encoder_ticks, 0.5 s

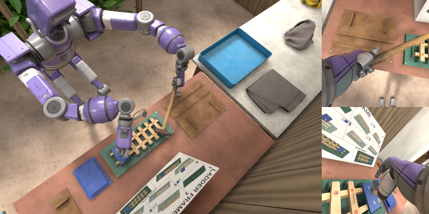R joints 120 12 -78 62 22 -106 84, 715 -157 897, 14 -33 -93, 63 -70 34, 3, tips 17 33 106, 18 60 108, 6 43 74, -10 40 66. L joints 131 42 -94 53 109 -85 44, 629 258 876, -44 -55 -70, -72 -25 65, 0, tips 65 -97 78, 22 -39 63, 6 -41 52, -12 -40 47. Torso joints 273. Base. Camera 903 -226 1770, -23 37 -90, 75 65 8
3417,2180,1156,2755,2302,846,3008,3,17,33,106,18,60,108,6,43,74,-10,40,66,3544,2520,978,2646,3292,1084,2545,0,65,-97,78,22,-39,63,6,-41,52,-12,-40,47,273,0,0,2048

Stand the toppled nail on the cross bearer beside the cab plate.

3409,2120,1252,2649,2323,787,3156,4,17,33,107,18,60,108,6,43,74,-10,40,66,3541,2527,983,2652,3297,1092,2543,0,64,-96,79,22,-39,58,5,-45,52,-12,-42,46,273,0,0,2048
